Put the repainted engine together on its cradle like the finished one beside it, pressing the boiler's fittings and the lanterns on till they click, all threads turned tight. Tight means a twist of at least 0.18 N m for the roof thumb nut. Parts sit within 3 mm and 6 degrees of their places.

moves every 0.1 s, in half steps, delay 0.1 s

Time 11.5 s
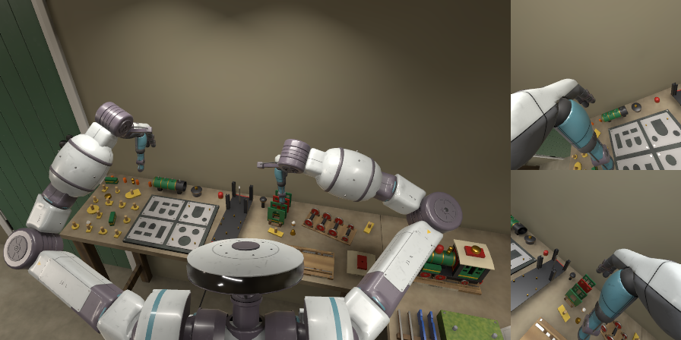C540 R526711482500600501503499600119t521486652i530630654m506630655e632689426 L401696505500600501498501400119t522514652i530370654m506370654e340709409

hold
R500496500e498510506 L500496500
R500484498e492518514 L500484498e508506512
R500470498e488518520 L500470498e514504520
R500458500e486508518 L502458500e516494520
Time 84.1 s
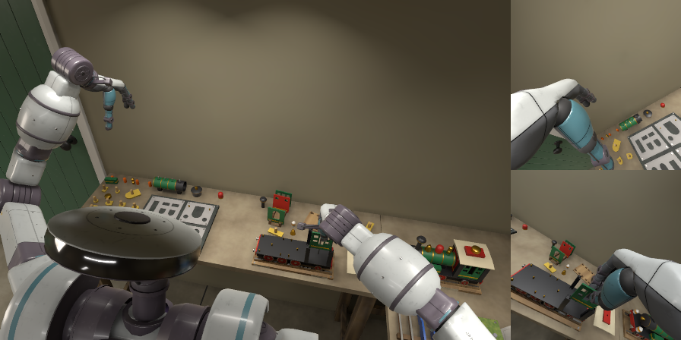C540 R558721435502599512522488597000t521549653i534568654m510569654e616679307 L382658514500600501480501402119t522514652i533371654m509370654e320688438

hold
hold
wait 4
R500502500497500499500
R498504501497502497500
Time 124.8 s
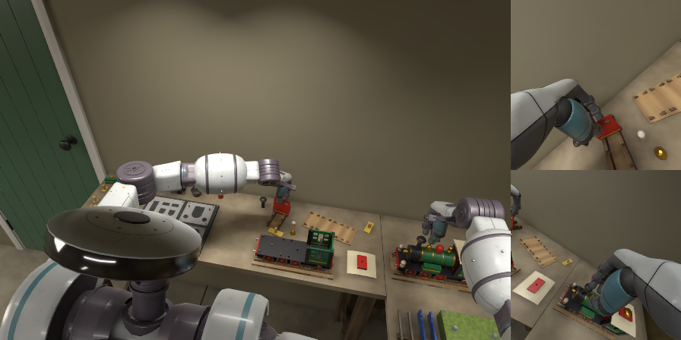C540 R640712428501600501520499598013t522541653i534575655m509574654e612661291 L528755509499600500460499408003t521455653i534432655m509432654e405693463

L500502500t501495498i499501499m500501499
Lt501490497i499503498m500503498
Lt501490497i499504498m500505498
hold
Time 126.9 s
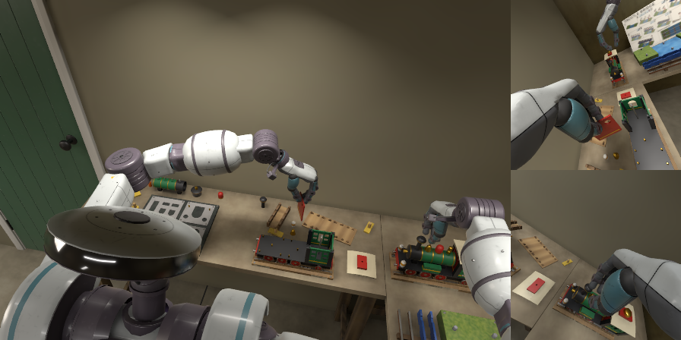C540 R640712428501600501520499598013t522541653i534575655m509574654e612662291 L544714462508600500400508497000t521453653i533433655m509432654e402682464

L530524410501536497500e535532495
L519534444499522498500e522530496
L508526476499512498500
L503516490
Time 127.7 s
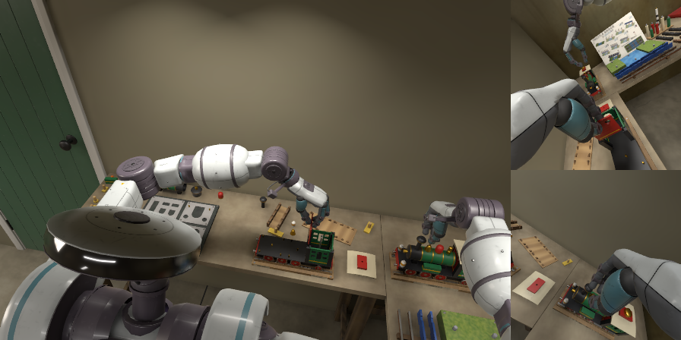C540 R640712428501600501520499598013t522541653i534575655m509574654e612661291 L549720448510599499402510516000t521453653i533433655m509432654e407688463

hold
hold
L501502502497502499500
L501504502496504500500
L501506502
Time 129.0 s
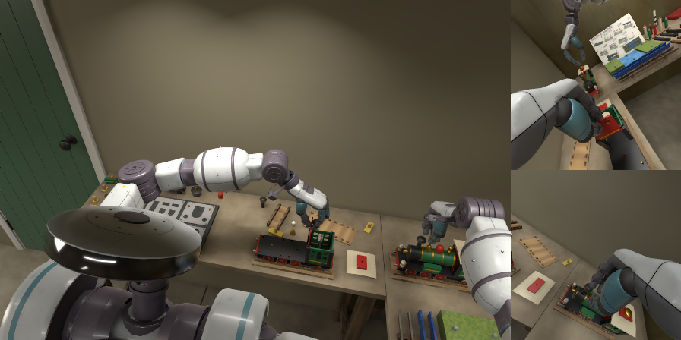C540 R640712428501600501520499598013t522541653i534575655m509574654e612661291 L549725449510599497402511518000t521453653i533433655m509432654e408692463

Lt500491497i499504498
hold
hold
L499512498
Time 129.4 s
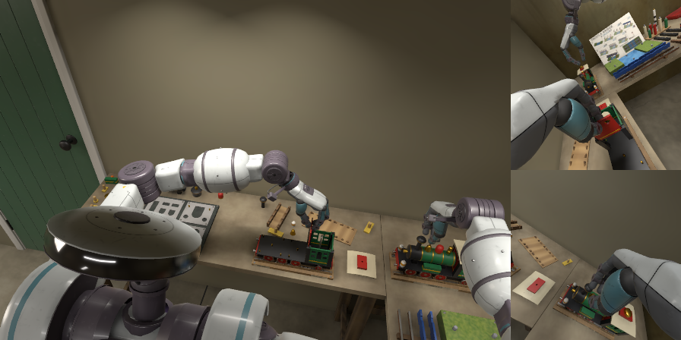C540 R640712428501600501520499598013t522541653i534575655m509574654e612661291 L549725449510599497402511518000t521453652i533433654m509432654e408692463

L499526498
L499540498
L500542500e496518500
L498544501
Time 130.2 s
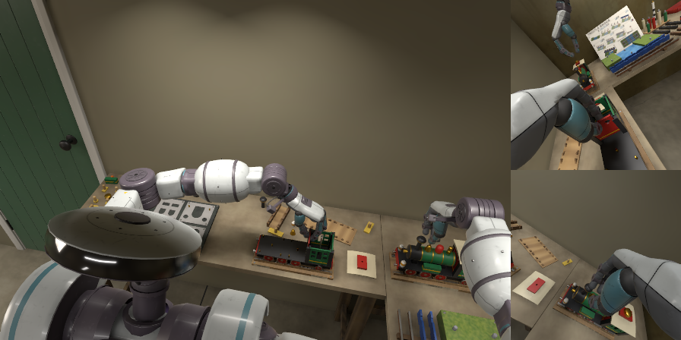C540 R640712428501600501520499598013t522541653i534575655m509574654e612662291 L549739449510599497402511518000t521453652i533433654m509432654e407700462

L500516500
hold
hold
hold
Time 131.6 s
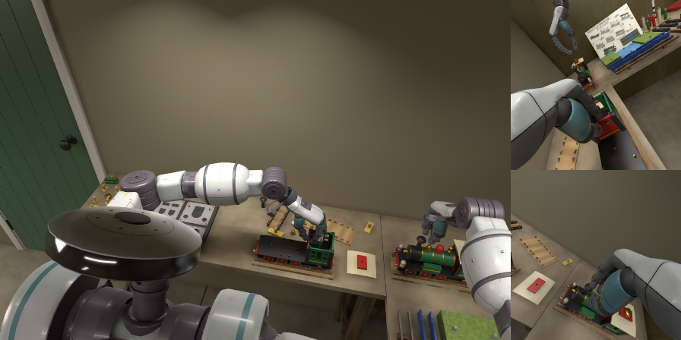C540 R640712428501600501520499598013t522541653i534575655m509574654e612662291 L549741449510599497402511518006t521456653i534430654m509429654e406701462

Li500497500
L500496500i500497500
L498478501t501504500i500495500m500496500
L488460502498498501500t501508500i500492500m500492500e491472505
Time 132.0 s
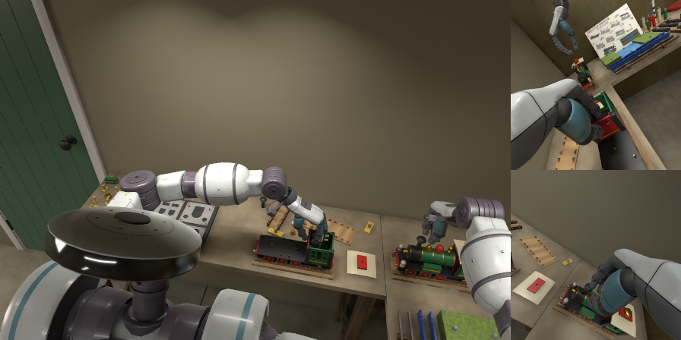C540 R640712428501600501520499598013t522541653i534575655m509574654e612662291 L549741449510599497402511518012t521458653i534426654m509426654e406700462

L455456511498490501500t500511500i500490500m500490500
L416466521501484502500t500512500i500489500m500489500
L387478528501478502500t500512500i500489500m500489500
L375488532501476502500t500511500i500489500m500489500e375482498
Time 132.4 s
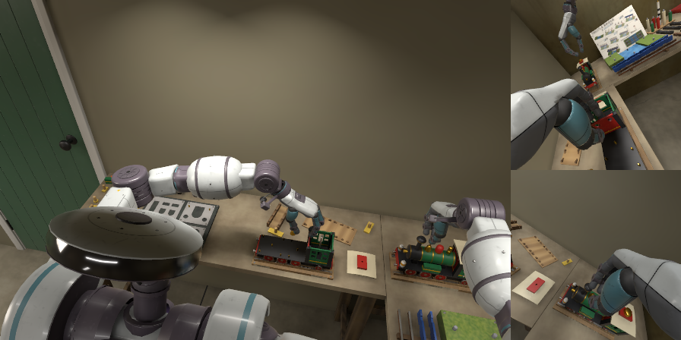C540 R640713428501600501520499598013t522541653i534575655m509574654e612662291 L538733451510599498401510510036t521470653i534414654m509414654e392695463

L373496533499474503500t500511500i500489500m500489500e372484490
L373498533500472504500t500510500i500490500m500490500e374486483
L375502530500470504500i500494500m500494500e376492476
L375502530501468504500e377490469
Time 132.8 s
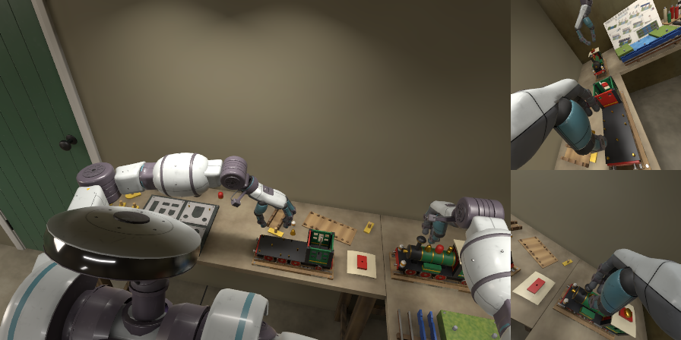C540 R640712428501600501520499598013t522541653i534575655m509574654e612662291 L512732458509600499401509490063t521483653i534400654m509400654e365693460

L373500531501468504500e379490462
L371500532500466504500e383490456
L373502531500466504500e387492451
L375500530501464504500e390490445
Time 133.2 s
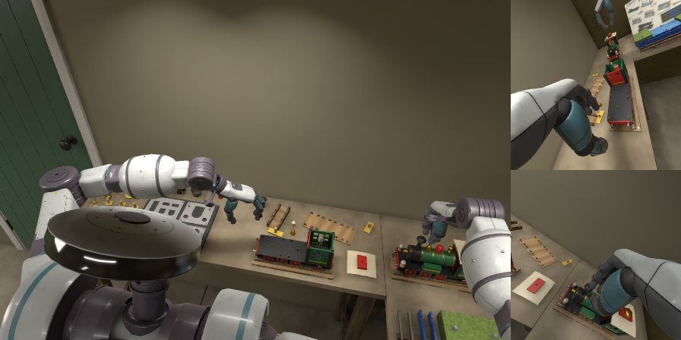C540 R640712428501600501520499598013t522541653i534575655m509574654e612661291 L485732464507600502406508467066t521485653i534399654m509399654e340692451

L375500530503464503500e394490440
L373500531503462503500e398490434
L373500531501462502500e405492429
L373500531501462502500e408490426
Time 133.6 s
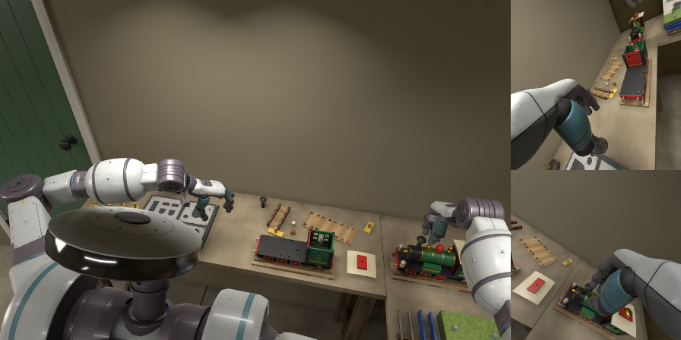C540 R640712428501600501520499598013t522541653i534575655m509574654e612661291 L459732471505600506418508444066t521485653i534399654m509399654e319690437

L375502530503462501500e415492423
L375500532503462503500e419486421
L375500532503462501500e427486419
L373502533503462501500e430486417
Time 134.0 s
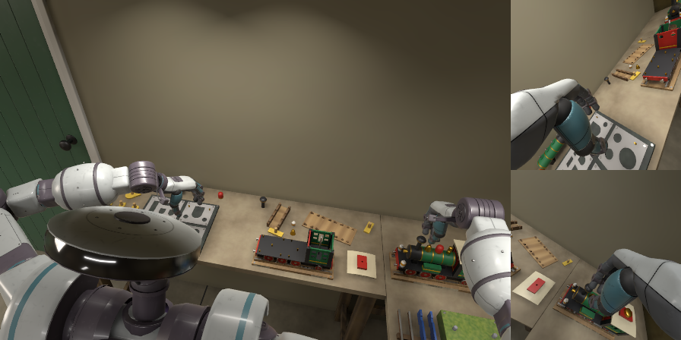C540 R640712428501600501520499598013t522541653i534575655m509574654e612661291 L433732477503600508436508424066t521485653i534399654m509399654e301688420

L373500531504462500500e436486415
L373500531504464500500e442486415
L375498530504464500500
L373500531504464500500
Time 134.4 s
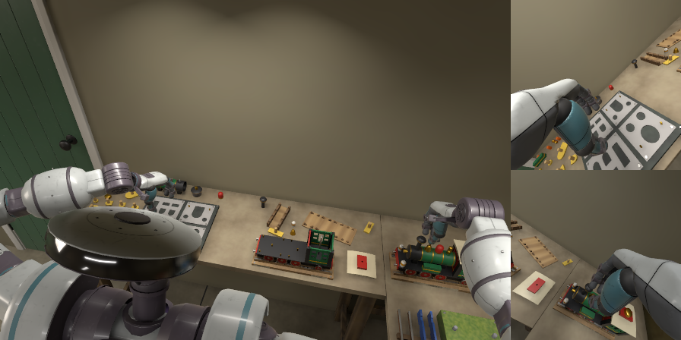C540 R640712428501600501520499598013t522541653i534575655m509574654e612661291 L407732484502599511458511410066t521485653i534399654m509399654e289685403

L375502530504466499500
L375504532504466499500
L375508532504468499500
L375518530504468499500
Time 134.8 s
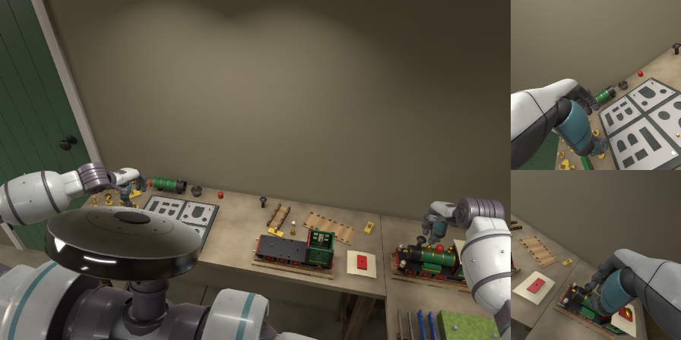C540 R640712428501600501520499598013t522541653i534575655m509574654e612661291 L381732490500599514481514403066t521485653i534399654m509399654e282682387

L382538527504470499500
L395562527504472499500
L420588520503476501500
L445600514503478501500
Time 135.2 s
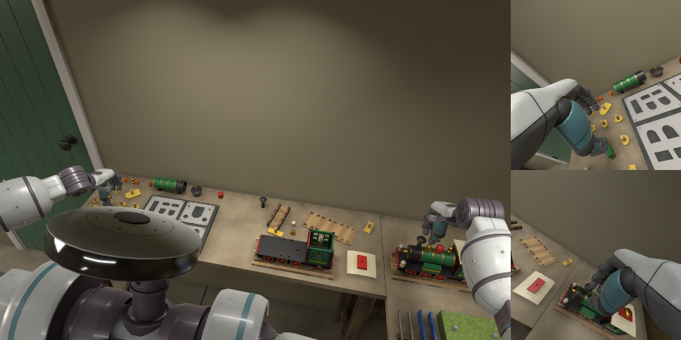C540 R640712427501600501520499598013t522541653i534575655m509574654e612661291 L358741496499599516502516401066t521485653i534399654m509399654e279681378

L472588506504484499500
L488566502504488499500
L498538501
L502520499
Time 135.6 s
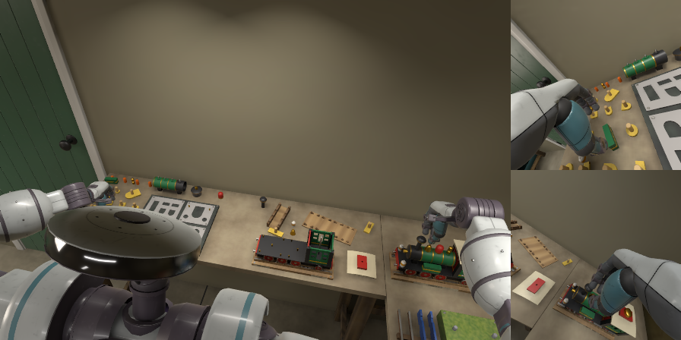C540 R640712428501600501520499598013t522541653i534575655m509574654e612661291 L352758497498598517512517402066t521485653i534399654m509399654e279683380

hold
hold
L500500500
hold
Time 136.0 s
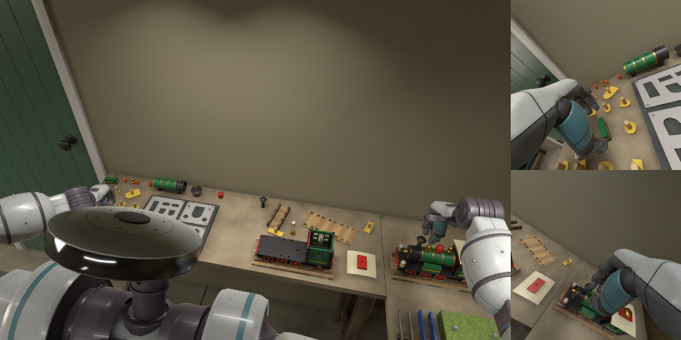C540 R640712428501600501520499598013t522541653i534575655m509574654e612661291 L353759497498598518512518402066t521485653i534399654m509399654e279683380

hold
L493490515
L484484532
L481494541
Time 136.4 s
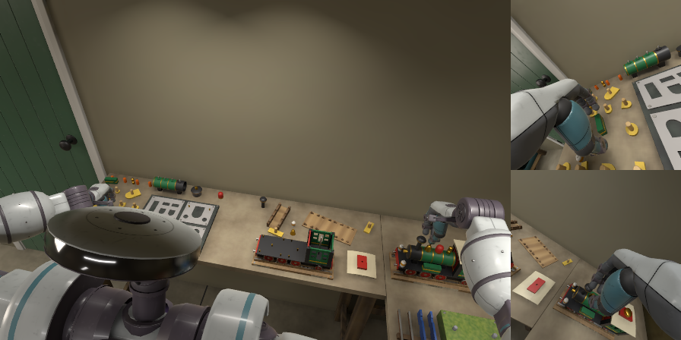C540 R640712428501600501520499598013t522541653i534575655m509574654e612661291 L351757500498598518512518402066t521485653i534399654m509399654e280683381

L483512539500502500500
L487514528
L490508514
hold
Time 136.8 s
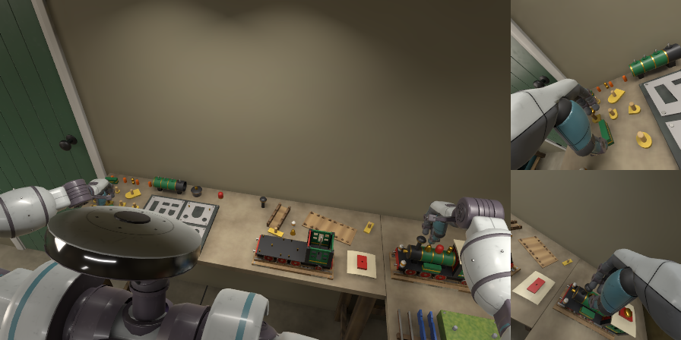C540 R640712428501600501520499598013t522541653i534575655m509574654e612661291 L348759506498598517511517402066t521485653i534399654m509399654e281685383

L500500500
hold
hold
hold
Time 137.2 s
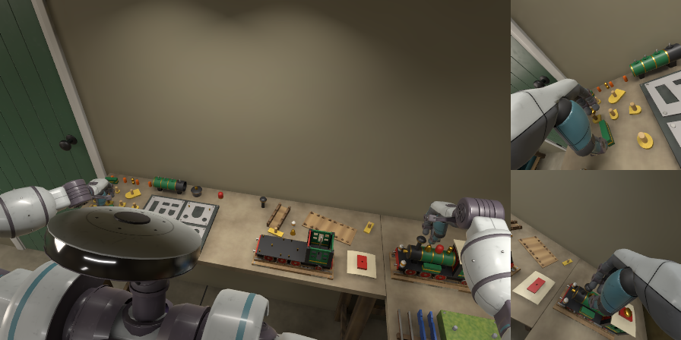C540 R640712428501600501520499598013t522541653i534575655m509574654e612661291 L348759506498598518511518402066t521485653i534399654m509399654e281685383

L499512503
L500524504
L500536504
L501538502e502500512
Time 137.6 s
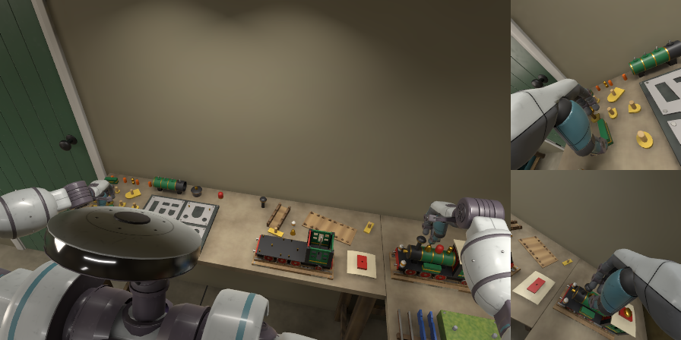C540 R640712428501600501520499598013t522541653i534575655m509574654e612661291 L348763507498598518511518402066t521485653i534399654m509399654e281686385

L500536500e504500509
L500528500
L499522498
L499512498
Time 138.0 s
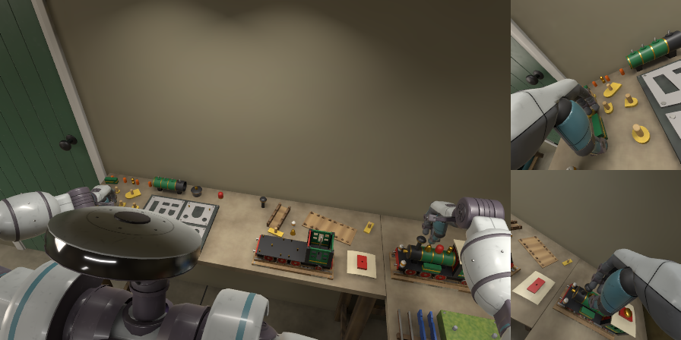C540 R640712428501600501520499598013t522541653i534575655m509574654e612662291 L348770507498598518511518402066t521485653i534399654m509399654e282686386

L500506500
hold
Lt500496500i500502500m500501500
Lt500493500i500505500m500505500
hold
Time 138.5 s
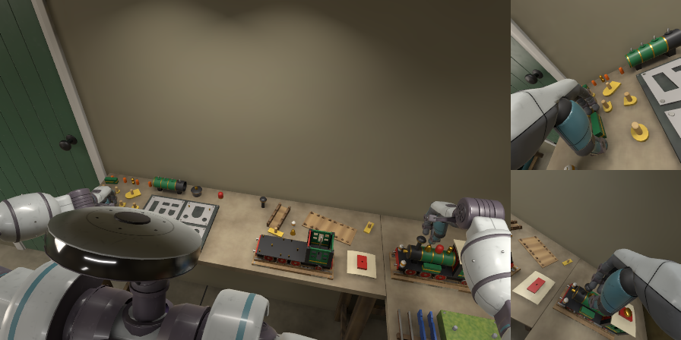C540 R640712428501600501520499598013t522541653i534575655m509574654e612662291 L348770507498598518511518402062t521483653i534401654m509401654e282686386

Li500505500m500505500
Lt500496500i500505500m500505500
Lm500505500
Lt500501500i500499500m500499500
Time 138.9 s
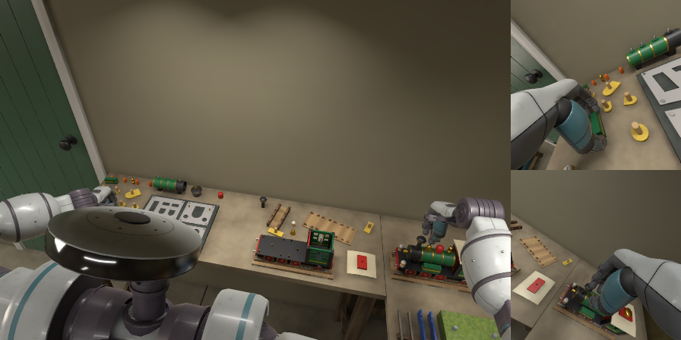C540 R640712428501600501520499598013t522541653i534575655m509574654e612662291 L348770507498598517511518402054t521480653i534405654m509405654e282686386

Lt501494500i500502500m500502500
Lt501486498i499506499m500505498
Lt501481497i499509499m500509498
Li499509499
Lt501482497i499511499m500510498
hold
Lm500509498
Lt502481497
L500498500
L500480500500502500500
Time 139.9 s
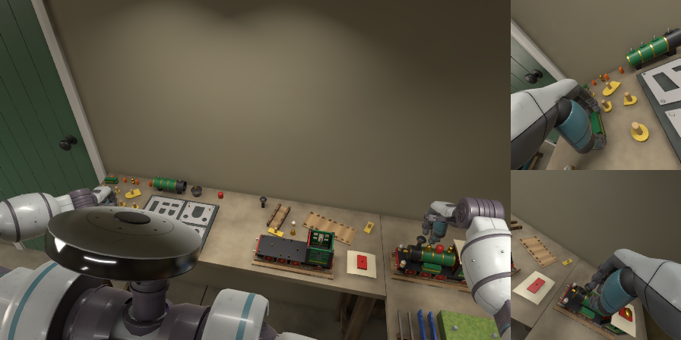C540 R640712428501600501520499598013t522541653i534575655m509574654e612662291 L348770507498598518511518402050t521478653i534407655m509407654e282686386

L502454499498506501500
L513422495498512501500
L530404489499518503500
L561406479499522503500
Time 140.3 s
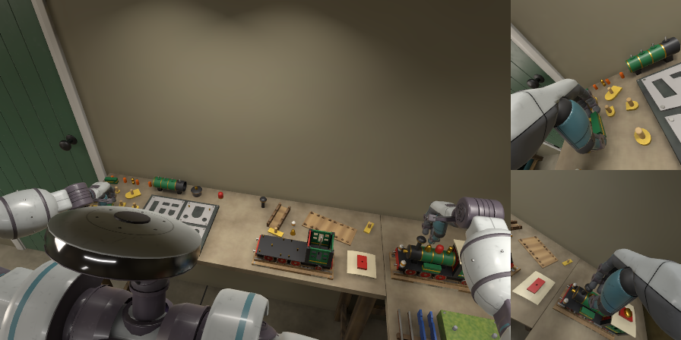C540 R640712428501600501520499598013t522541653i534575655m509574654e612662291 L350759506499599517506517402050t521478653i534407655m509407654e280684383

L588422471496526501500
L606448464494530502500
L617470460496532501500
L623488458496534500500
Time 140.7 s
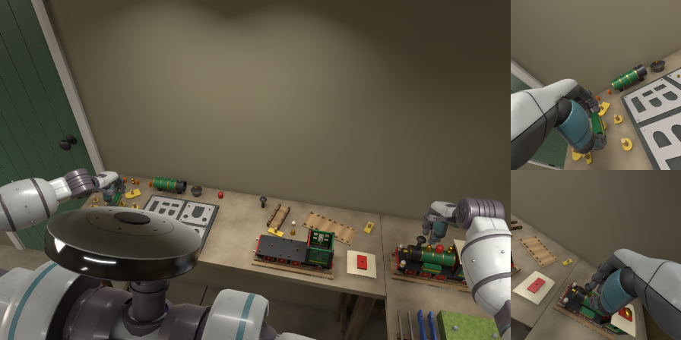C540 R640712428501600501520499598013t522541653i534575655m509574654e612662291 L368745500499599515487515402050t521478653i534407655m509407654e282684387

L622496456496534500500e520508548
L622500456496536500500
L623500458496538500500
L622502456496540500500
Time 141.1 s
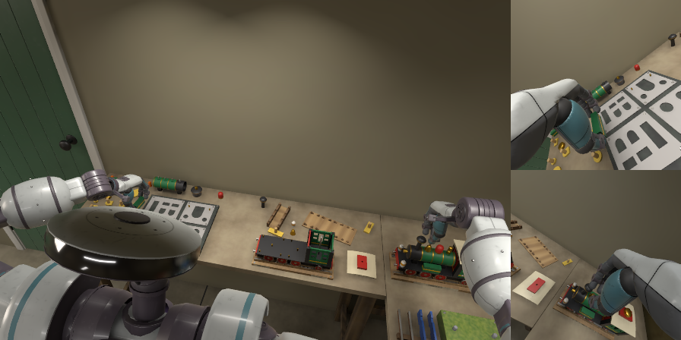C540 R640712428501600501520499598013t522541653i534575655m509574654e612662291 L393744490502599513463513408050t521478653i534407655m509407654e287686398

L622500456496540500500e538510567
L622500456497540499500
L621500459497540497500
L622500456497542497500
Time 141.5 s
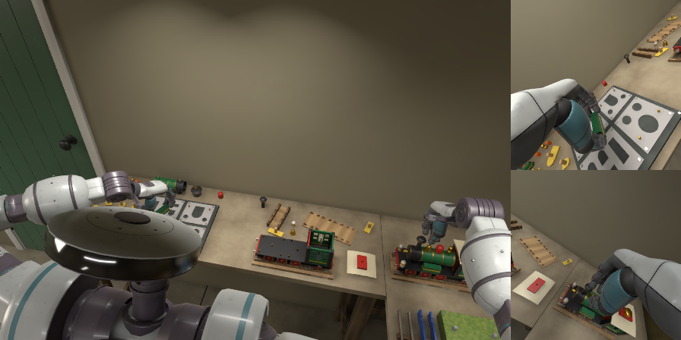C540 R640712428501600501520499598013t522541653i534575655m509574654e612662291 L418744481505599510439511422050t521478653i534407655m509407654e295689412

L623500458497542497500
L623500458499542496500e565512576
L623500458499540496500e572508578
L621498459499540496500e578510575
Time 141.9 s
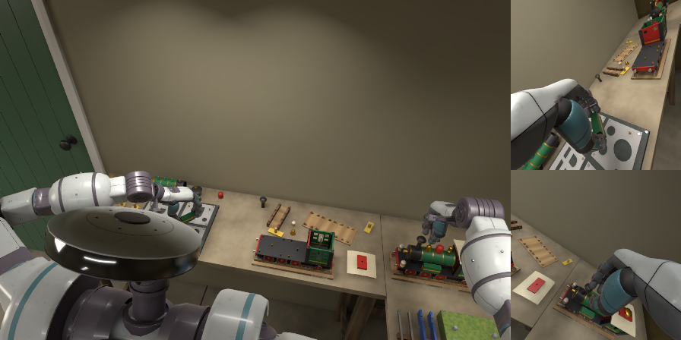C540 R640712428501600501520499598013t522541653i534575655m509574654e612662291 L443744473509599506418510443050t521478653i534407655m509407654e308692428

L620500457499540496500e583514573
L622500456499540496500e591514572
L622500456500538496500e599514570
L622500456500538496500e601514564
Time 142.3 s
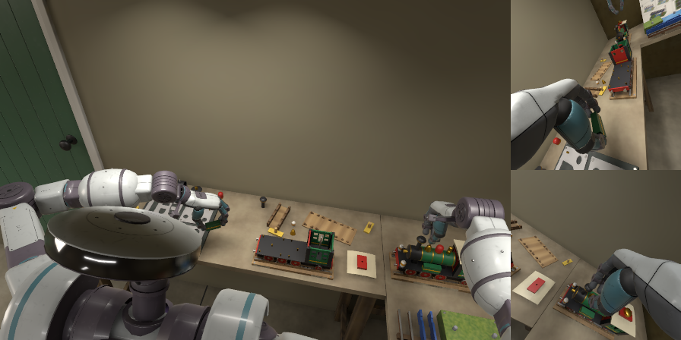C540 R640712428501600500520499598013t522541653i534575655m509574654e612662291 L469744463511599502406511468050t521478653i534407655m509407654e327695443

L621500459500536496500e606512560
L623500458500534496500e611512556
L622500456500532496500e613514549
R500498500500500500500 L622500456500532496500e619514543
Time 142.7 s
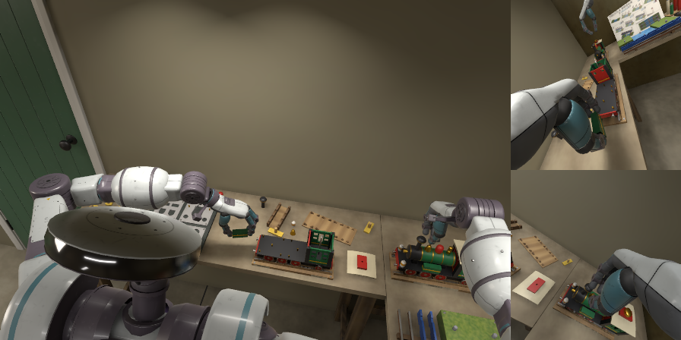C540 R640712428501600500520499598013t522541653i534575655m509574654e612662291 L494744455514599500401514493050t521478653i534407655m509407654e350697455

L620504457500530496500e620516536
L617510458500526496500e618518528
L607514460502522495500e608520519
R500500500 L579522470502516495500e578522509
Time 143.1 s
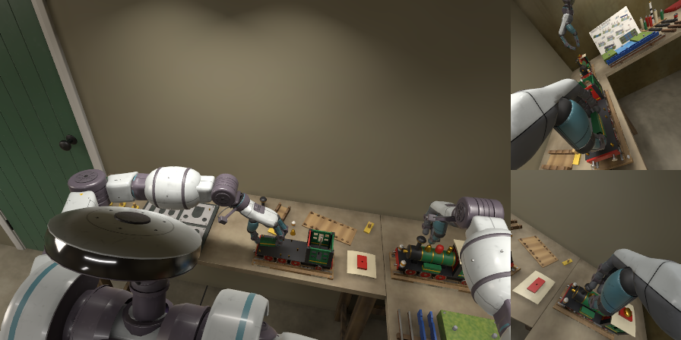C540 R640712428501600500520500598013t522541653i534575655m509574654e612662291 L518746446515599497402516513050t521478653i534407655m509407654e375700461

L547528482500510496500e546522502
L519524495499504498500
L506514498
hold
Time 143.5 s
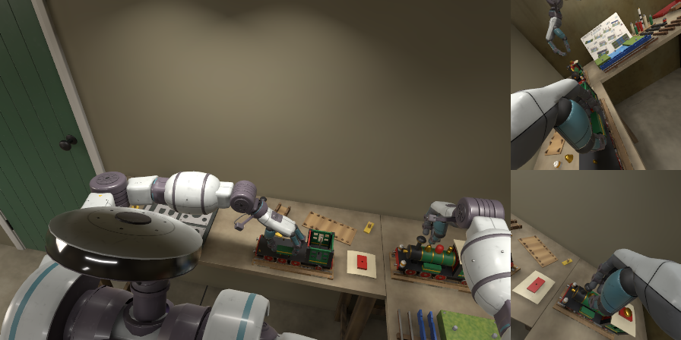C540 R640712428501600500520499598013t522541653i534575655m509574654e612662291 L528750443516599496403517520050t521478653i534407655m509407654e382703461

hold
hold
hold
hold
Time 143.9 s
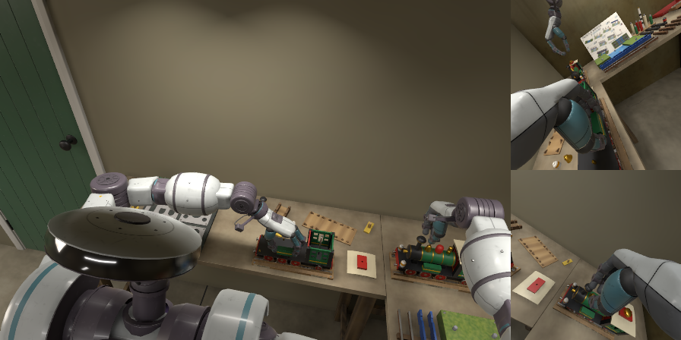C540 R640712428501600500520499598013t522541653i534575655m509574654e612662291 L528751442517599496403517520050t521478653i534407655m509407654e381703461

R500500500 L500502500
L501504502498500501500
L501508502497500503500
L501510502
L500512500
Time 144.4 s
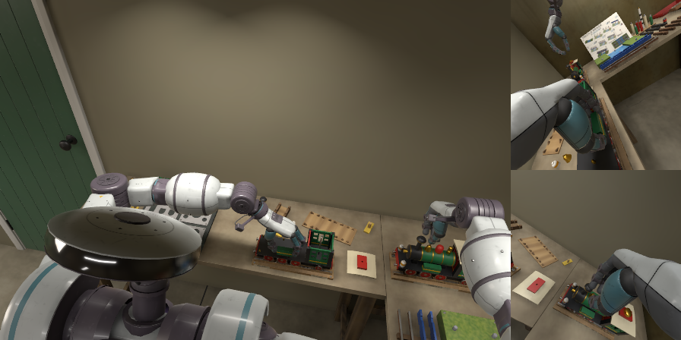C540 R640712428501600500520499598013t522541653i534575655m509574654e612662291 L528752443516599495403516519050t521478653i534407655m509407654e382704461

L500510500
L500510500
L500510500
L500510500
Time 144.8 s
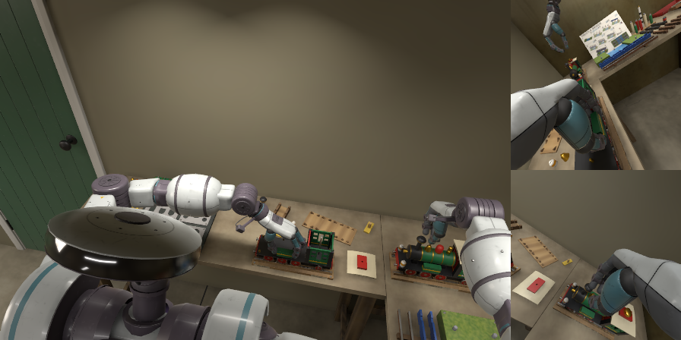C540 R640712428501600500520499598013t522541653i534575655m509574654e612662291 L528754443515599495403516519050t521478653i534407655m509407654e382705461

hold
L500502500
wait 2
Lt501490499i499505499m500504499
Lt499500500i500501500m500501500
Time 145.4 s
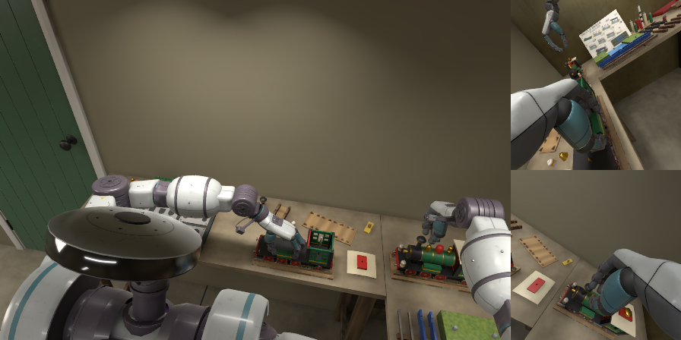C540 R640712428501600500520499598013t522541653i534575655m509574654e612662291 L528755443515599495403516519051t521478653i534407655m509407654e382706461

Lt500501500i500499500m500499500
hold
Lt501500500i500499500m500499500
Li500499500m500499500
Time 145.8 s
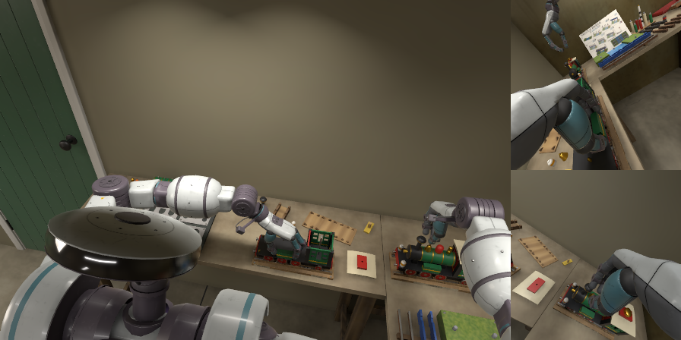C540 R640712428501600500520499598013t522541653i534575655m509574654e612662291 L528755443515599495403516519054t521480653i534406655m509406654e382706461

Lt500504500i500494500m500495500
Lt500505500i500493500m500493500
Lt500504500i500496500m500496500
Lt500501500
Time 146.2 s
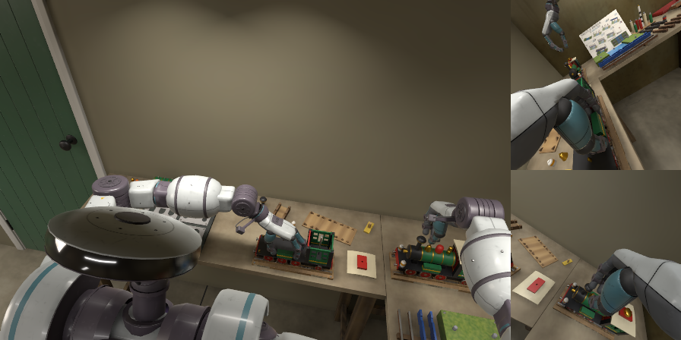C540 R640712428501600500520499598013t522541653i534575655m509574654e612662291 L528755443515599495403516519064t521484653i534400655m509400654e382706461

L500488500
L498466501
L479452512500492500500
L444454534501480502500e437464498
